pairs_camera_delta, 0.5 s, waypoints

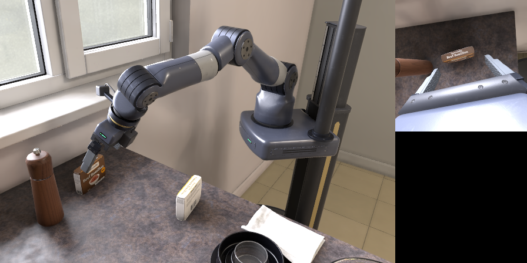R -232 57 799, -50 67 55, 38 -41 83, 110. Camera 518, 4 -89 -45

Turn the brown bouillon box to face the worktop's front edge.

position x=-39 y=+49 z=+36 rotation rx=+0.2 ry=+0.1 rz=-0.1 grip=-2
